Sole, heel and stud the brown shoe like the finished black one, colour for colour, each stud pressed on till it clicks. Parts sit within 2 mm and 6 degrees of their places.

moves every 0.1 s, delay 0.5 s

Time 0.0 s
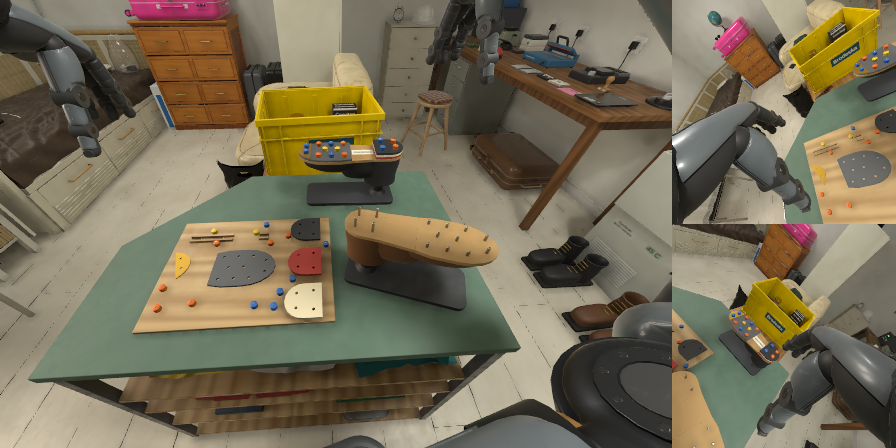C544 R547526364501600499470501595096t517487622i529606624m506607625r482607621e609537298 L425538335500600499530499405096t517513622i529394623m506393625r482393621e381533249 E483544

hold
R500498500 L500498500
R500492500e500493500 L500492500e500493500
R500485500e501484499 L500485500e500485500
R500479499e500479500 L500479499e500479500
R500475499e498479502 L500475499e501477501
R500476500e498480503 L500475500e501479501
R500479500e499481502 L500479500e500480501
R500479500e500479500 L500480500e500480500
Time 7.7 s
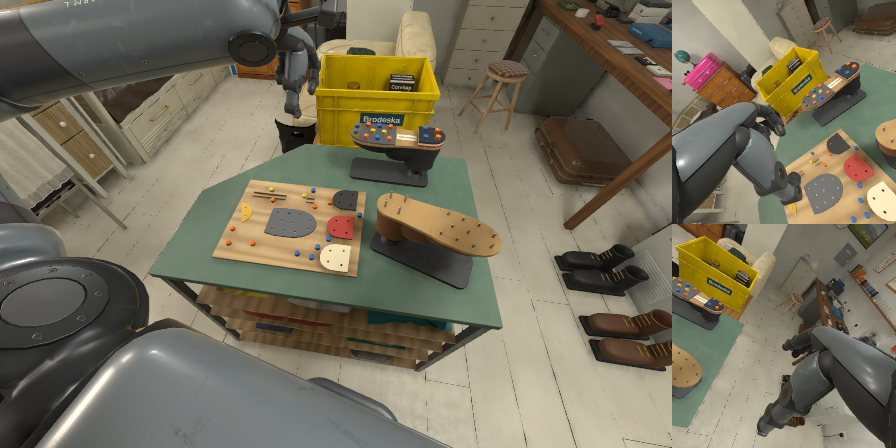C552 R620523309500600499535501594096t517487622i529606623m506607625r482607621e627534220 L482565362500600500488500401030t517487612i527425609m506456575r487460567e395531299 E521553

L461552501500483501500t500499501m500500501r500500501
L461553501500483501500t500499500i500501501m500500501r500500501
L463553500500484500500t501489496i499511495m500500498r500500498
L463553500501485500500t499500500i500498501m500500501r500500499
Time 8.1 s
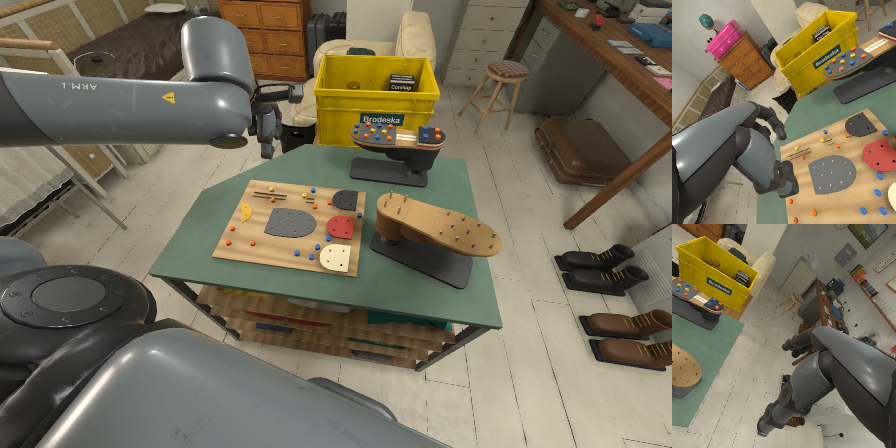C552 R620523309500600499535501594096t517487622i529606623m506607625r482607621e627534220 L464588363500600500513500401017t517478607i526432608m506456575r487460567e390526288 E521553

L464554500501485500500t499503501m500500501r500500501
L466553500500486500500r500500501
L469550501500488500500r500500501
L475545500500491500500e500524508
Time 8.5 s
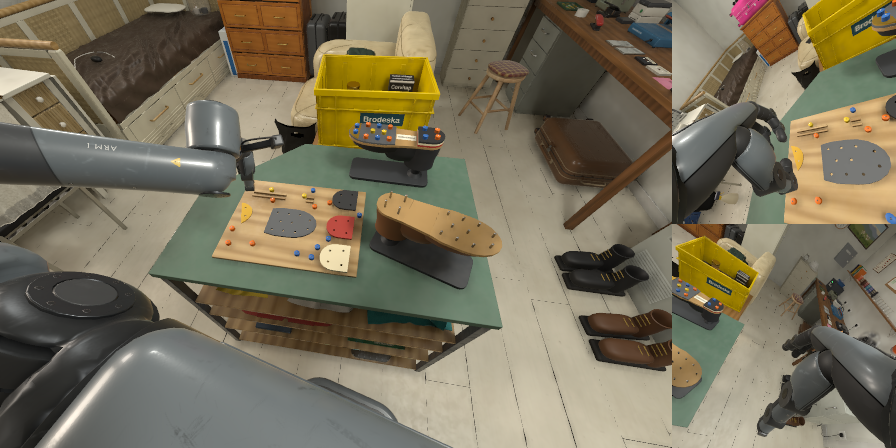C552 R620523309500600499535501594096t517487622i529606623m506607625r482607621e627534220 L447612363500600499539499408011t518474607i526436608m506456575r487460567e389529288 E521553

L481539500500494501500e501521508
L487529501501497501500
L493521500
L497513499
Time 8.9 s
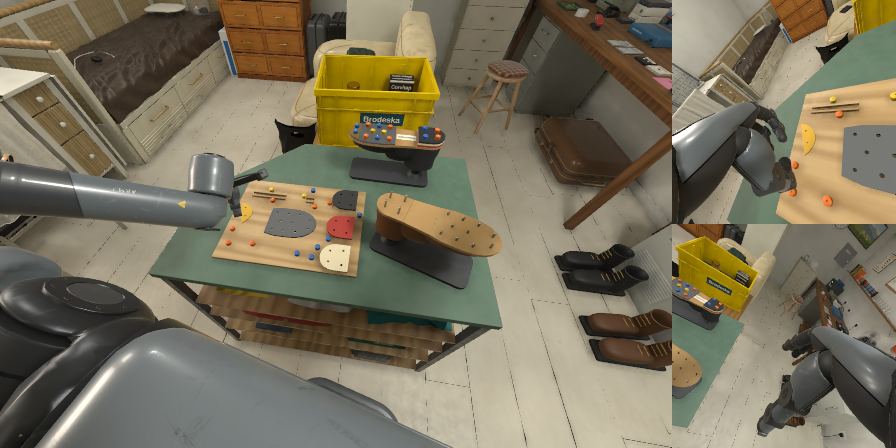C552 R620523309500600499535501594096t517487622i529606623m506607625r482607621e627534220 L431635363500600500558499418013t517474607i526433609m506456575r487460567e388540291 E521553

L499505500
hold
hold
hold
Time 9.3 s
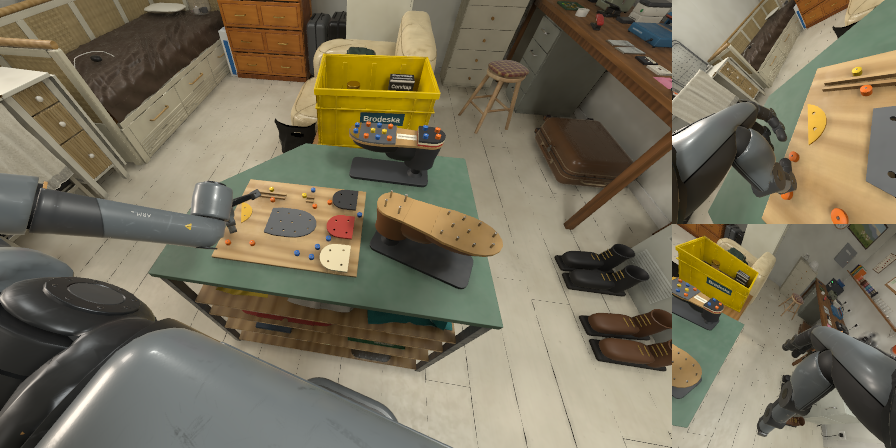C552 R620523309500600499535501594096t517487622i529606623m506607625r482607621e627534220 L424651363500600500564500423014t517475607i526433609m506456575r487460567e389547293 E521553

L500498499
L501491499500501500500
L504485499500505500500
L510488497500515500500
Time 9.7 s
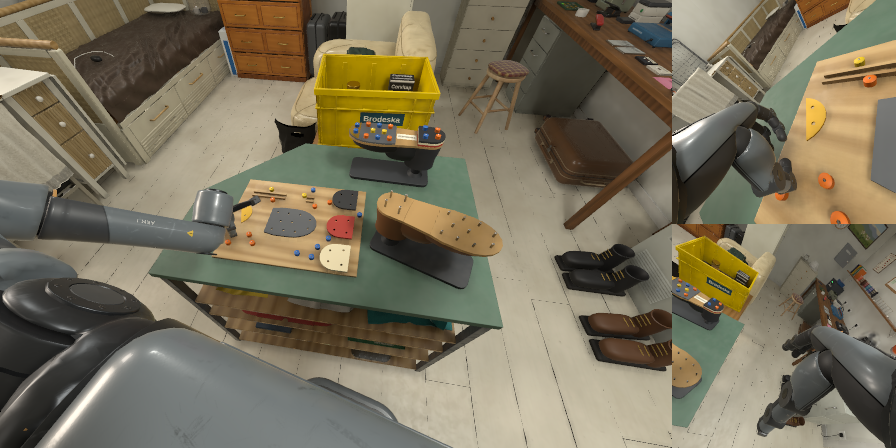C552 R620523309500600499535501594096t517487622i529606623m506607625r482607621e627534220 L423653363500600500564500423014t517475607i526433609m506456575r487460567e389548294 E521553

L515495495500524500500
L516500495499530500500
L516502495499533500500
L515503495500532499500
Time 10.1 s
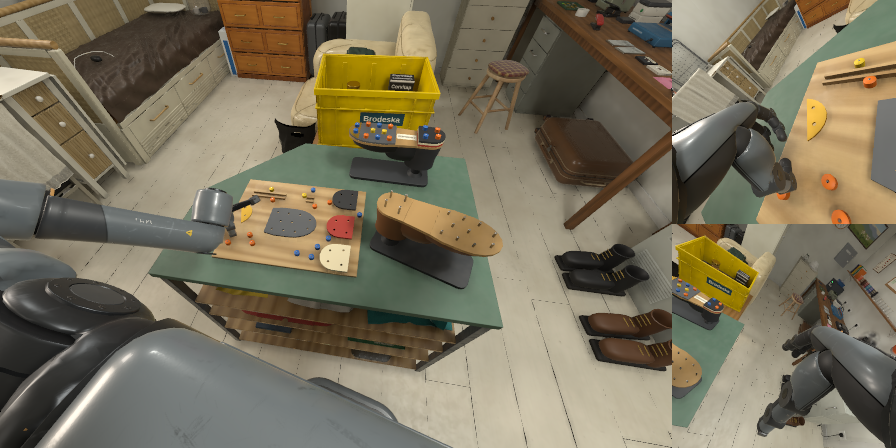C552 R620523309500600499535501594096t517487622i529606623m506607625r482607621e627534220 L424650362500600500563500422014t517475607i526433609m506456575r487460567e388545293 E521553

L514504496500529499500
L512505496500525500500
L510506497500520500500
L507507498500514499500
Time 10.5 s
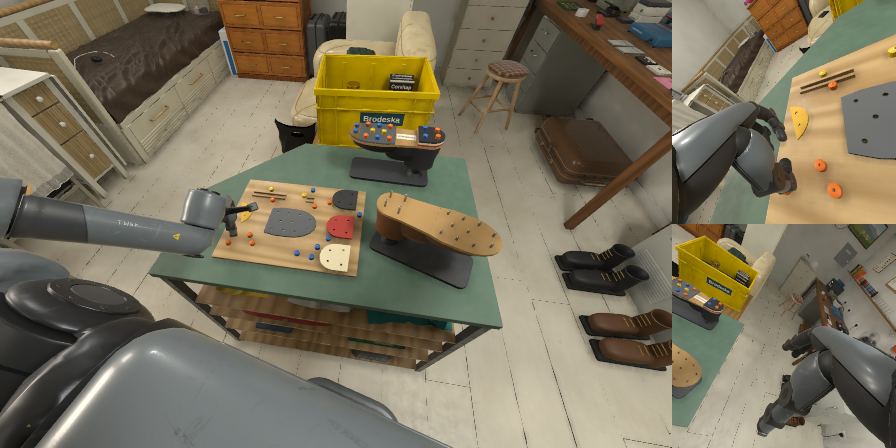C552 R620523309500600499535501594096t517487622i529606623m506607625r482607621e627534220 L430648361499600500529500404014t517475607i526433609m506456575r487460567e387541290 E521553

L504507499500509499500
L502505500
L501502500500501500500
hold
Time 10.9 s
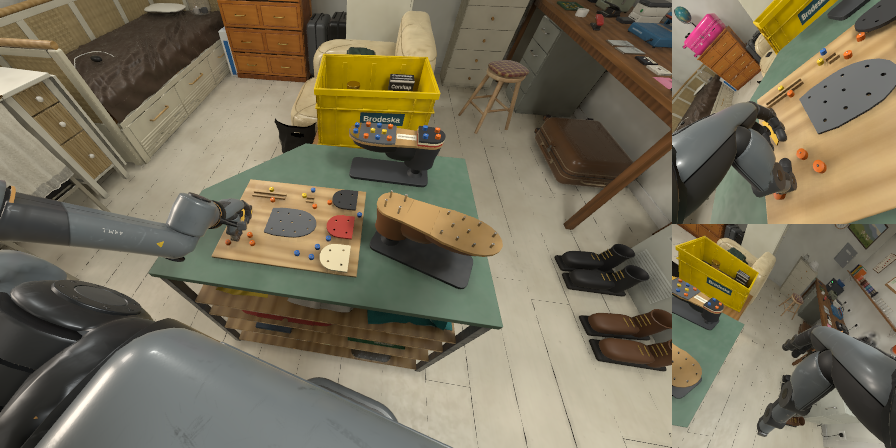C552 R620523309500600499535501594096t517487622i529606623m506607625r482607621e627534220 L436650359499600500488500401014t517475607i526433609m506456575r487460567e387540289 E521553

hold
L500500501
L501502502
L502504502
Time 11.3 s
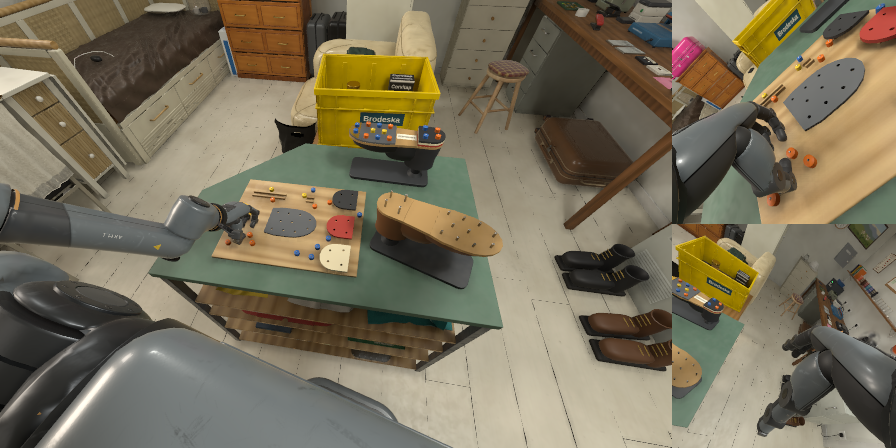C552 R620523309500600499535501594096t517487622i529606623m506607625r482607621e627534220 L438653358500600500476500403014t517475607i526433609m506456575r487460567e387542289 E521553

L501505502500501500500
L500505501
L500505500500500500500
L500506500
L499506500
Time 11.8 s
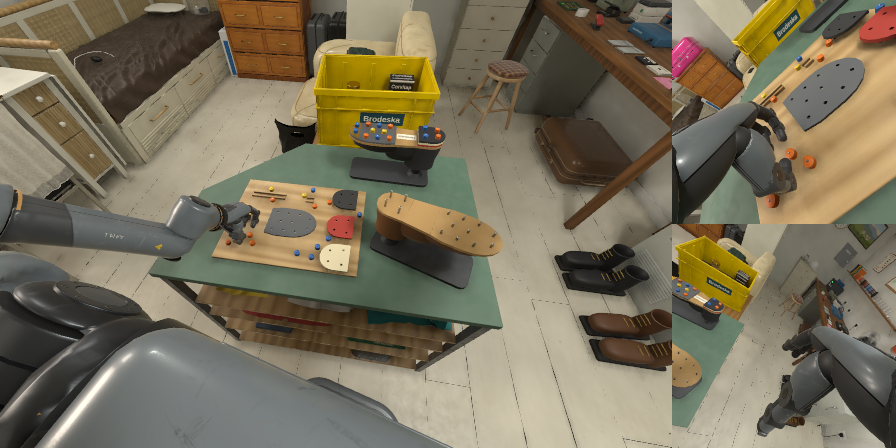C552 R620523309500600499535501594096t517487622i529606623m506607625r482607621e627534220 L438654359500600500476500403014t517475607i526433609m506456575r487460567e387543290 E521553

L500500500
L499499499
hold
hold
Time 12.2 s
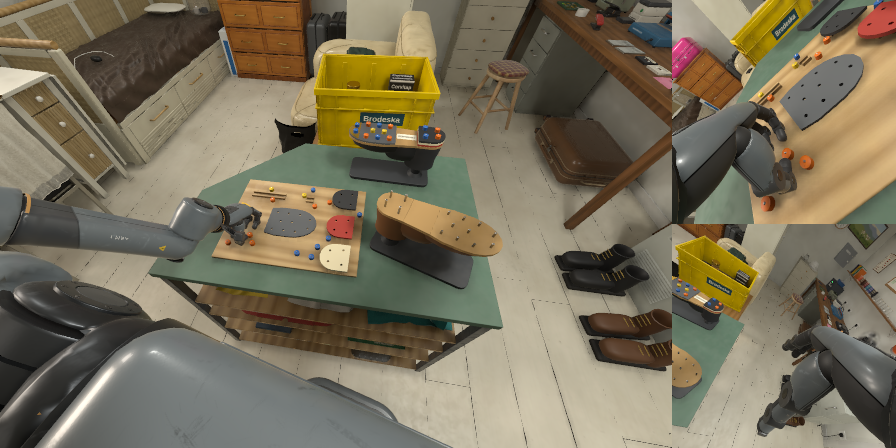C552 R620523309500600499535501594096t517487622i529606623m506607625r482607621e627534220 L438656359500600500475500403014t517475607i526433609m506456575r487460567e387546290 E521553

hold
hold
Lt500499501i500501500
Lt500495501i499505500
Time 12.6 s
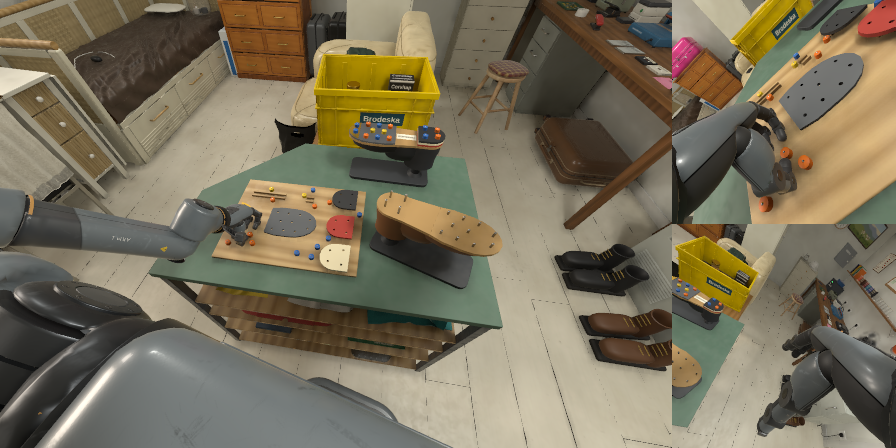C552 R620523309500600499535501594096t517487622i529606623m506607625r482607621e627534220 L438656359500600500476500403014t517475607i526433609m506456575r487460567e387546290 E521553

hold
Li499505500
L500501500i499505500
Lt500499500i499505500
Lt500498500i499505500
Lt500497500i499505500
Lt501500499i500501499
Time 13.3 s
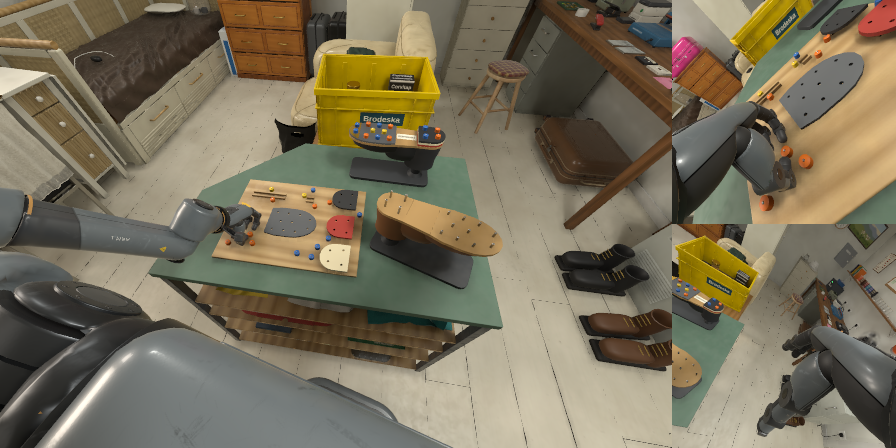C552 R620523309500600499535501594096t517487622i529606623m506607625r482607621e627534220 L438656359500600500476500403008t517471608i525437609m506456575r487460567e387545290 E521553

Lt501498498i500503497m500500497r500500498
Lr500500497
Li500503499m500500497
Lt500498500m500500497r500500497
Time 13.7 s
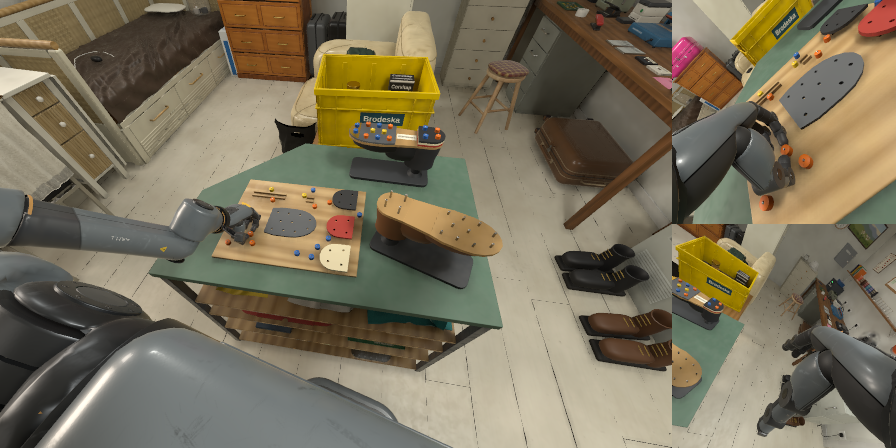C552 R620523309500600499535501594096t517487622i529606623m506607625r482607621e627534220 L438656359500600500476500403004t517469608i525442609m506456575r487460567e387546290 E521553

Lm500500497r500500497
Lr500499498
L500500500
L500494499
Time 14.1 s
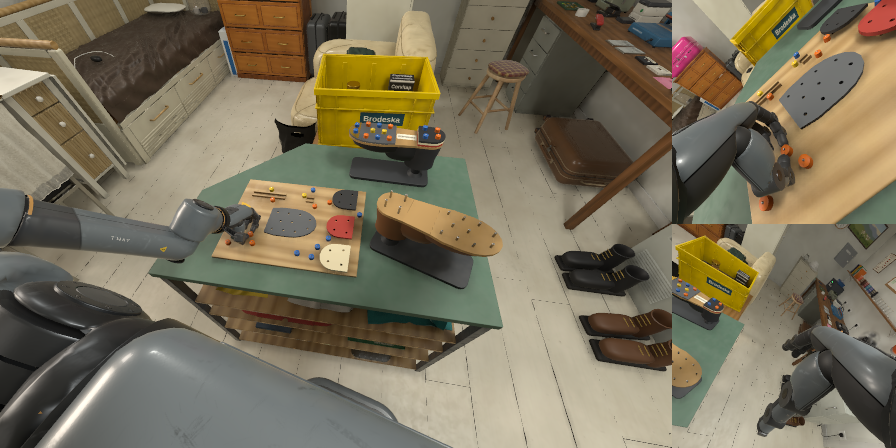C552 R620523309500600499535501594096t517487622i529606623m506607625r482607621e627534220 L438656359500600500476500403003t517469607i525443608m506456572r487460564e387546290 E521553

L499486498
L496486489500498500500
L492491476500495500500
L490497471500494500500
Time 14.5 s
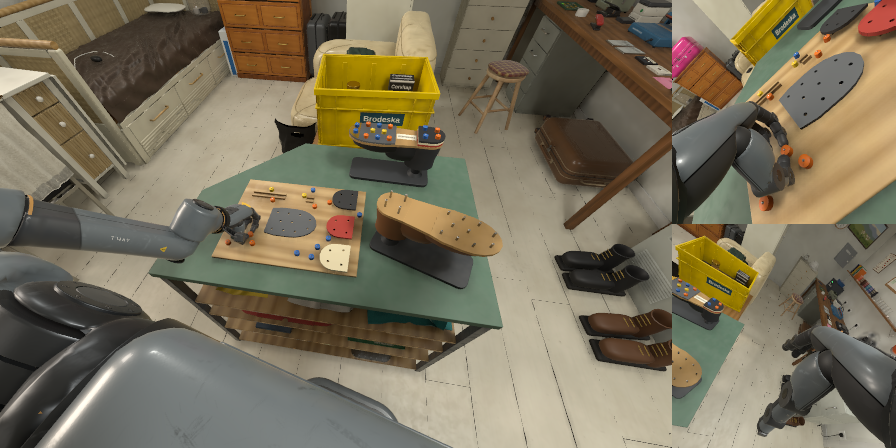C552 R620523309500600499535501594096t517487622i529606623m506607625r482607621e627534220 L438656359500600500476500403003t517469607i525443609m506456569r487459562e387546290 E521553

L491502474500495500500
L493506481500496500500
L496509489499497500500
L498507495
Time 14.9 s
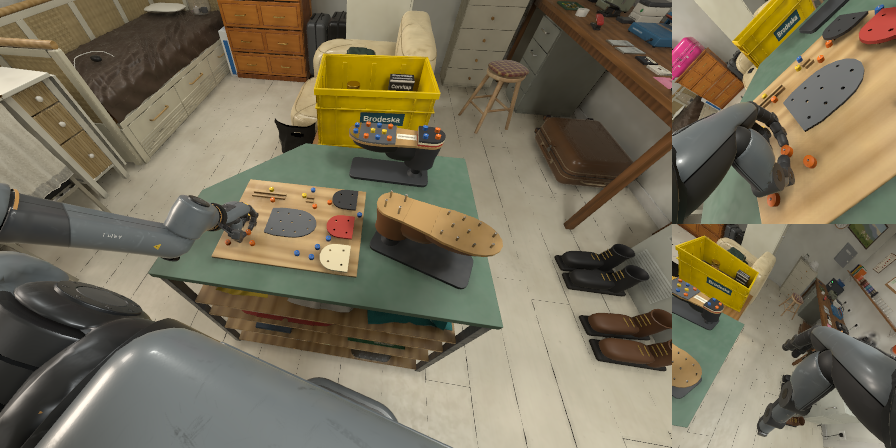C552 R620523309500600499535501594096t517487622i529606623m506607625r482607621e627534220 L437652355500600500478500402003t517470607i525443609m506456569r487459562e387538287 E521553

L499503498
hold
hold
hold
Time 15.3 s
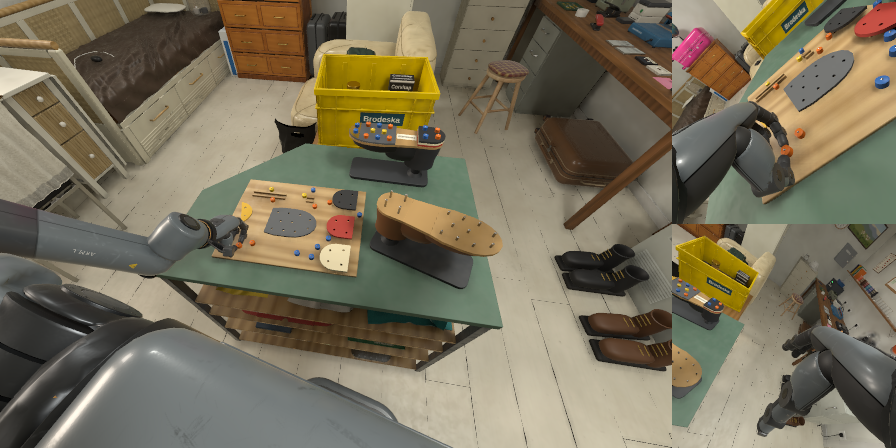C552 R620523309500600499535501594096t517487622i529606623m506607625r482607621e627534220 L433653346500600500485500401003t517470607i525443609m506456569r487459562e387536286 E521553

L500501500
L500503500
L500505500
L500505500
L499504500
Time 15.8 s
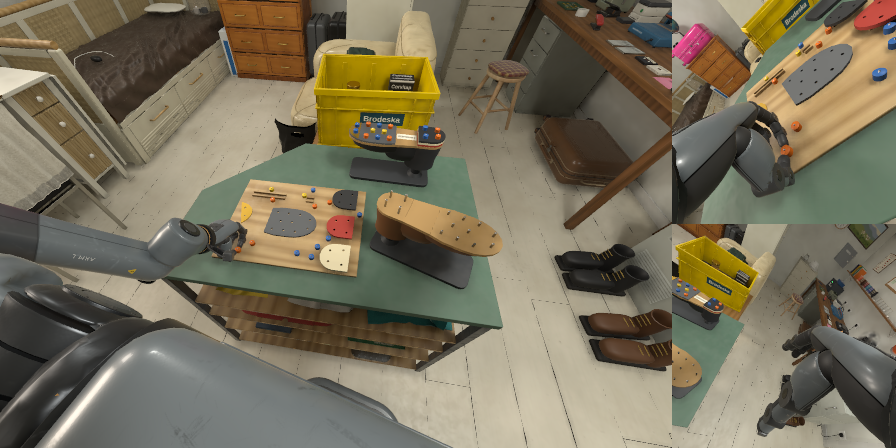C552 R620523309500600499535501594096t517487622i529606623m506607625r482607621e627534220 L433654345500600499486499401003t517470607i525443609m506456569r487459562e387536286 E521553

L500504500
L500500500
hold
hold
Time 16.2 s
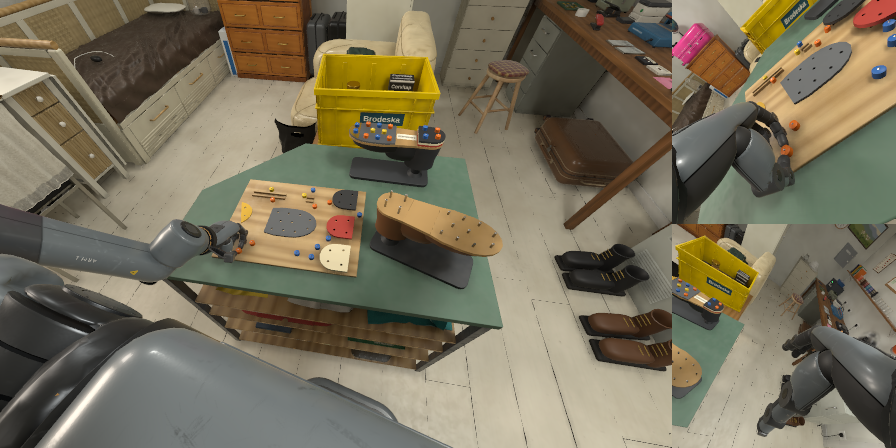C552 R620523309500600499535501594096t517487622i529606623m506607625r482607621e627534220 L433656345500600499486499401003t517470607i525443609m506456569r487459562e386538286 E521553

hold
hold
hold
hold
